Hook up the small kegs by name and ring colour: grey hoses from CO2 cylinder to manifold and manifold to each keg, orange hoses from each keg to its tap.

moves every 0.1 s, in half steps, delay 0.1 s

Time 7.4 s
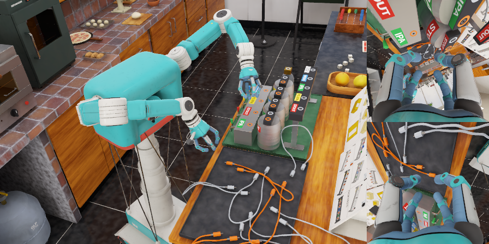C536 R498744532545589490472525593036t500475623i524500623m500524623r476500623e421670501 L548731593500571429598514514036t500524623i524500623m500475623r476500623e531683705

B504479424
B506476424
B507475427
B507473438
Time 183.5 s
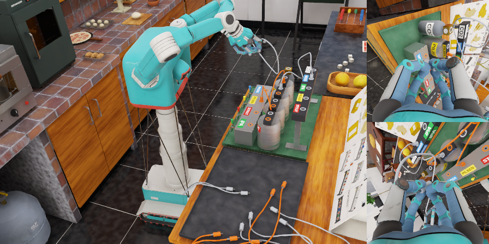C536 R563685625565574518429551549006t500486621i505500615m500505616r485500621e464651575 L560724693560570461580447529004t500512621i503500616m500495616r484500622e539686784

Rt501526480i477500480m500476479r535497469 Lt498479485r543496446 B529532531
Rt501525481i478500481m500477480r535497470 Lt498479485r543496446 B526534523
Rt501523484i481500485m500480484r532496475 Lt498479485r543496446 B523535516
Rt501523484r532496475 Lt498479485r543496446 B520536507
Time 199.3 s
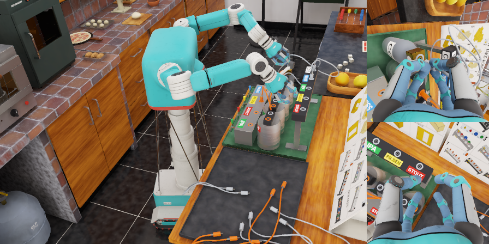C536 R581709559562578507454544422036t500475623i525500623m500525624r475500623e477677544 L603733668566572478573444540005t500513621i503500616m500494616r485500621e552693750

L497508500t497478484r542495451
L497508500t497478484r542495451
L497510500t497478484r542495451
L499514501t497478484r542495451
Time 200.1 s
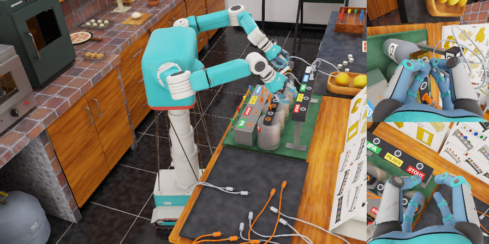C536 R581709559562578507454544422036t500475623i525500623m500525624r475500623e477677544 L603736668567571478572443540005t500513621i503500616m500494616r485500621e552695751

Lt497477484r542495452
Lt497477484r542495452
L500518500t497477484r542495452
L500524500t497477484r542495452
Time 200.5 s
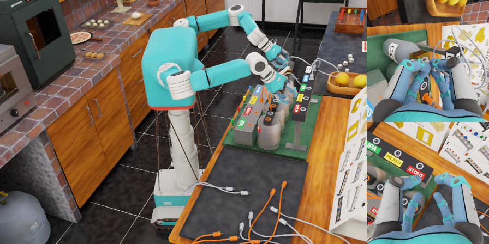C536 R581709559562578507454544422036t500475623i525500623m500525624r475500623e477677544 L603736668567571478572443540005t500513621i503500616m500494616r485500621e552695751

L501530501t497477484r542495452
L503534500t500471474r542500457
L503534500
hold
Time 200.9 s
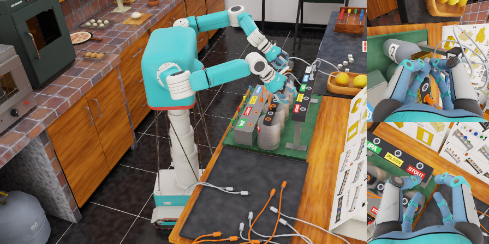C536 R581709559562578507454544422036t500475623i525500623m500525624r475500623e477677544 L603738668568570478572443540005t500512620i503500616m500494616r485500621e553697751

R503500500 L500516500
L500506500
L499500499e498490496
L499496499
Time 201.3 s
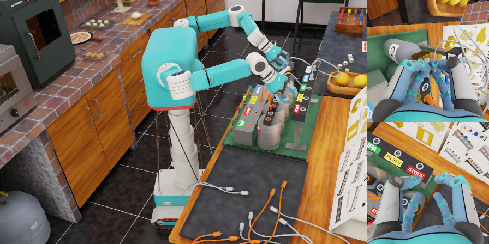C536 R581709559562578507454544422036t500475623i525500623m500525624r475500623e477677544 L603737668567571478573444540003t500511620i503500616m500494616r484500621e552695751

L499494499
hold
hold
hold
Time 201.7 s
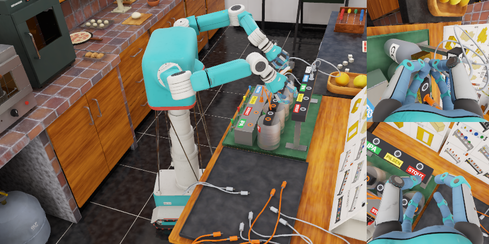C536 R581709559562578507454544422036t500475623i525500623m500525624r475500623e477677544 L603737668566572479573444540003t500511620i503500616m500494616r484500622e552695751

Lt500477482i475500476m500527476r538500467
Lt500490494i489500492m500512492r518500490
Lt500501500i501500500m500500501r500500501
Lt500502500i502500500m500499500r499500500
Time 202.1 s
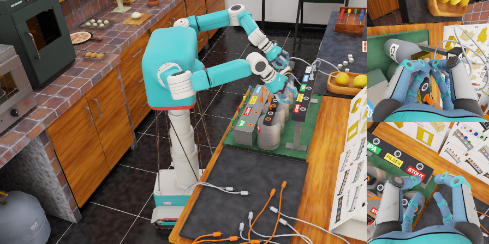C536 R581709559562578507454544422036t500475623i525500623m500525624r475500623e477677544 L603737668566572479573444540005t500512620i503500616m500493617r483500622e552695751

Lt500503500i503500500m500499500r498500500
Lt500503500i503500500m500498499r498500499
Lt500508501i512500503m500492502r495500499
Lt500511502i515500505m500489503r494500500
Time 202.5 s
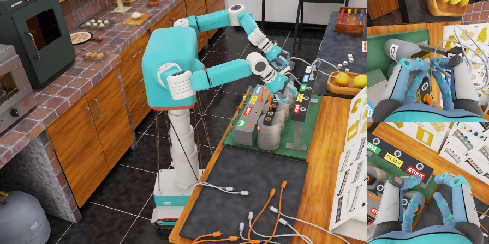C536 R581709559562578507454544422036t500475623i525500623m500525624r475500623e477677544 L603737668566572478573444539015t500517621i508500617m500489618r479500622e552695751

Li514500505m500489504
Lt500503502i510500504m500491503r498500501
Lt500500501i506500502m500492503
L497498500i504500501m500492503
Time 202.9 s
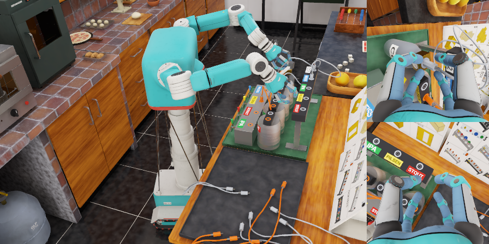C536 R581709559562578507454544422036t500475623i525500623m500525624r475500623e477677544 L603737668567571478573444539031t500525623i521500622m500481621r475500623e552695751

L500496500i504500501m500491503
L500496500m500491503
R496498499499498501500 L497494500m500491503
R481512486492492501500 L482484505m500491503
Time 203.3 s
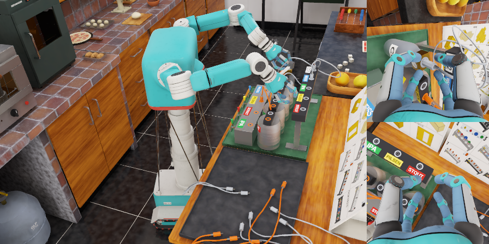C536 R581709559562578507455543422036t500475623i525500623m500525624r475500623e477677544 L603736668566572479573444539036t500525623i525500623m500476623r475500623e552694751

R461526468483486498500 L464468511
R440542453477478499500 L444444515m500501500
R426550442473472497500 L432426520m500504499
R421556438470468498500 L425416524m500505498
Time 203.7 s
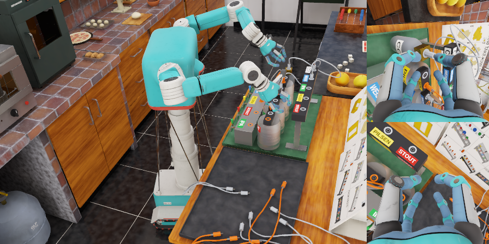C536 R572717551561579504466532412036t500475623i525500623m500525624r475500623e470680542 L595728671566572479573444539040t500525623i525500623m500471625r475500623e551690754

R421558438467468498500 L425422524
R423558437466468499500 L457474513
R421558435467468501500e425536503 L497532500m500501500e503510500
R424560435468468503500 L519556493
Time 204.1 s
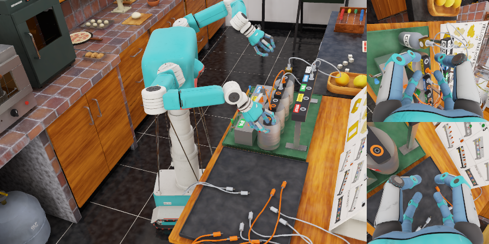C536 R554730536562578500489509401036t500475623i525500623m500525624r475500623e452688540 L583718674566572479573444539037t500525623i525500623m500475623r475500623e549682759

R423558437466468502500 L522548493
R420560437466468502500 L511528497
R420558437466468502500e446530516 L501508499
R421558435468468503500e450528517
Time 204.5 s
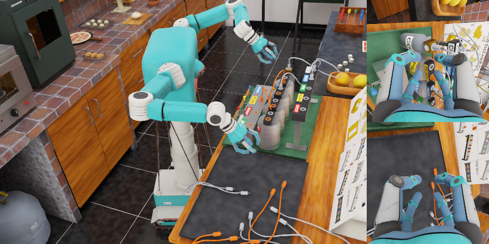C536 R537744522562579495513484402036t500475623i525500623m500525624r475500623e437694542 L587727673566572479573444539036t500525623i525500623m500475623r475500623e550687758

R423560437468468503500e457512518
R427560438469468505500e471498514
R434558442470470503500e482508508
R463554457478478504500e497512500
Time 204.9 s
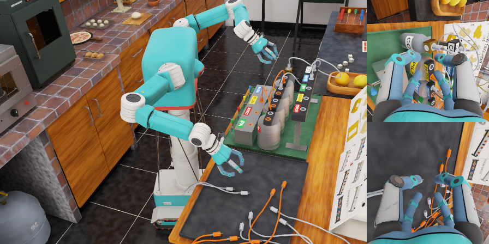C536 R519759507561578491538460416036t500475623i525500623m500525624r475500623e426699547 L587727673566572479573444539036t500525623i525500623m500475623r475500623e550687758

R494548473487488502500e516510491
R506528487493494502500e516508491
R504508496e505504497
Re500502500
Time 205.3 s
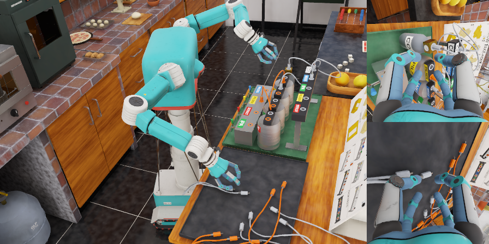C536 R519767503561579489543456421036t500475623i525500623m500525624r475500623e429701545 L587727673566572479573444539036t500525623i525500623m500475623r475500623e550687758

hold
hold
hold
R496496499501502499500 B500500501
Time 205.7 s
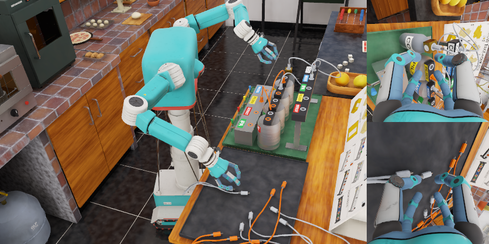C536 R519767503561579489543456421036t500475623i525500623m500525624r475500623e429701545 L587727673566572479573444539036t500525623i525500623m500475623r475500623e550687758

R491496498 L499496504 B500500504
R487498497500502500500 L499498507500498500500 B500500509
R487498497 L501498514500496500500 B500500515
R484498497500502500500 L498498520500496500500 B500500519
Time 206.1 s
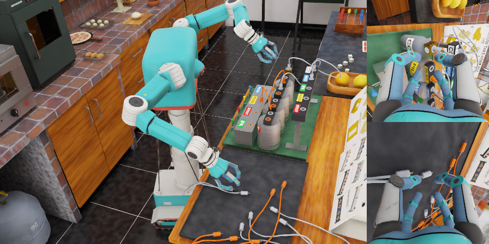C536 R520767503561578490543456421036t500475623i525500623m500525624r475500623e430701545 L587727677567572481572444542036t500525623i525500623m500475623r475500623e549687760

R476496494500504500500 L497496519 B500501521
R467498492500504500500 L498496514500498500500 B500502521
R461498490500506500500 L499498510500498500500 B500502521
R458498490500506500500 L498498506 B500503520
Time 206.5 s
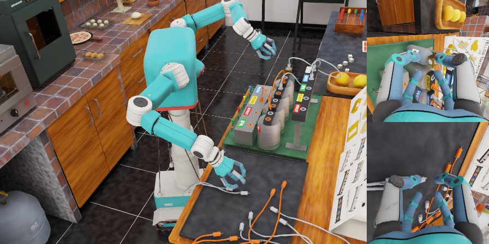C536 R525766504561578491545456422036t500475623i525500623m500525624r475500623e433702545 L587727687568572486568444547036t500525623i525500623m500475623r475500623e544687767

R457498488500506500500e473490516 B500504518
R458496490500506500500e482482511 L497496497 B500505515
R463498491500506500500e482484511 L498498493500502500500 B500505511
R470498492500506500500e482492511 L499498489 B500506506
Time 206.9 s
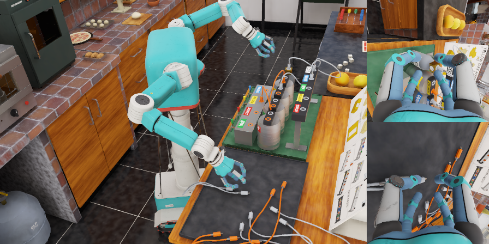C536 R524766504561579491545456422036t500475623i525500623m500525624r475500623e434699546 L587727692569572489567444550036t500525623i525500623m500475623r475500623e540687770

R473498495500504500500e484500509 L498498487500504500500
R477498496e488498508 L496496486
R484498497500502500500e489502506 L499496492500502500500
Re495502503 L501498496
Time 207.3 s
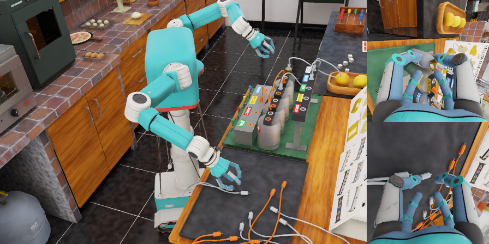C536 R519766503561579489543456421036t500475623i525500623m500525624r475500623e431699548 L587727690568572488568444548036t500525623i525500623m500475623r475500623e540687769

R497496500
hold
hold
R499498499
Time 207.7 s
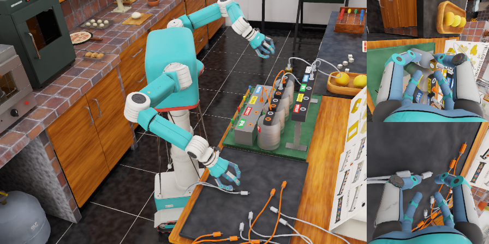C536 R519766503561579489543456421036t500475623i525500623m500525624r475500623e431699548 L586727690568572488568444548036t500525623i525500623m500475623r475500623e540687768

hold
B500500500
R511506497500502500500
R526520489501504501500
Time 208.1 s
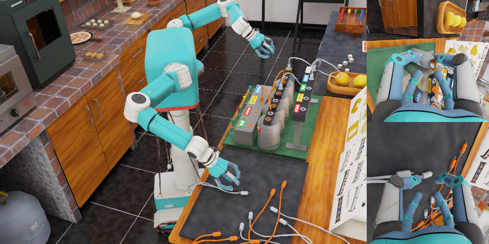C536 R519767503561579489543456421036t500475623i525500623m500525624r475500623e431699547 L585727690568572488567444548036t500525623i525500623m500475623r475500623e539687769

R542534483503504503500
R546540482
R530534487500502503500
R508524494 L496496499
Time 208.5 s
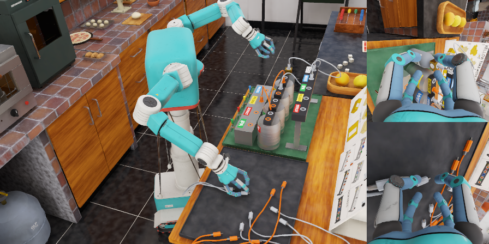C536 R528775500559580489542458420036t500475623i525500623m500525624r475500623e443700542 L586727690568572488568444548036t500525623i525500623m500475623r475500623e539687769

R499514499500502500500
hold
hold
Ri499500500m500498500r501500500
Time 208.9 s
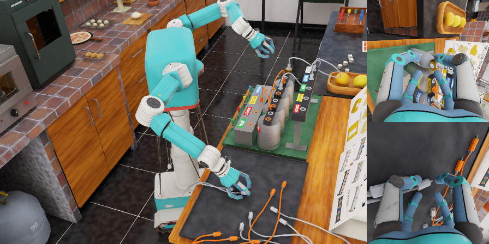C536 R528777499559580489541458419035t500476623i525500623m500525624r475500623e444701541 L586727690568572488568444548036t500525623i525500623m500475623r475500623e540687768

R499502501t500508501i491500500m500490500r510500500
R499506501t500511501i488500500m500487500r512500500
R499506499t500512500i488500500m500488499r513500500
R500506497t500507497i489500495m500488494r512500495
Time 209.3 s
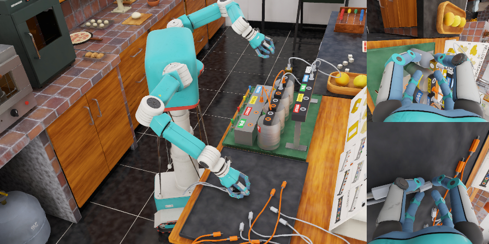C536 R528778500559580489542458419017t500484624i516500624m500515624r483500624e444701541 L586727690568572488568444548036t500525623i525500623m500475623r475500623e540687768

Rt500520486i473500480m500472479r530500478
Rt500530474i464500463m500464462r541500459
Rt500531472i469500466m500468466r541500457
Rt500532472m500468466r541500457
